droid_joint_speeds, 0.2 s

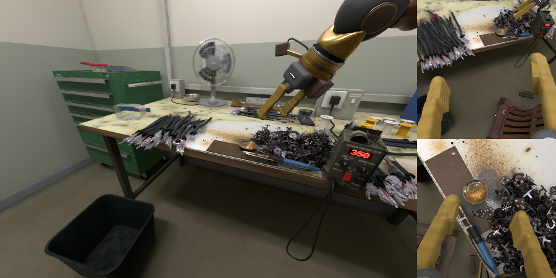R joints 123 81 51 131 63 59 58, 441 -341 900, 54 5 -84, 2 -100 -5, 66. L joints 159 49 20 123 13 -27 116, 429 142 1073, 28 -83 -49, -80 -48 35, 100. Torso joints 330. Camera 172 -36 1004, 82 -35 -45, -39 -92 1

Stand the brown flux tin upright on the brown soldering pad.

[-0.36, -0.81, -0.04, -0.53, 0.14, 0.00, 0.70, 0.34, 0.01, 0.00, 0.00, 0.01, 0.00, 0.00, 0.00, 0.00, 0.000]
